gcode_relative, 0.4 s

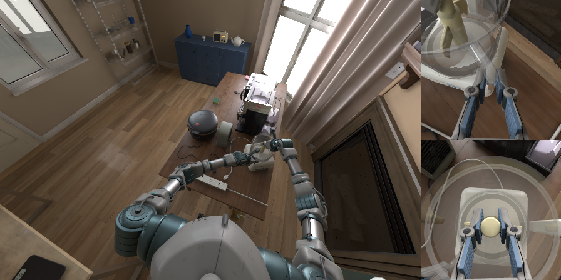R 717 -175 1000, 53 31 -79, 50 -87 0, 21. L 593 -141 954, 49 -59 -64, -78 -63 -1, 13. Base. Head 17 54. Camera 59 20 1823, 56 18 -81, 30 -95 0

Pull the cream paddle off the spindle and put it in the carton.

T1 G91 G1 X1.2 Y-0.3 Z12.5 A0.0 B0.0 C0.0 S0.4
T2 G91 G1 X0.0 Y0.0 Z0.0 A0.0 B0.0 C0.0 S0.4
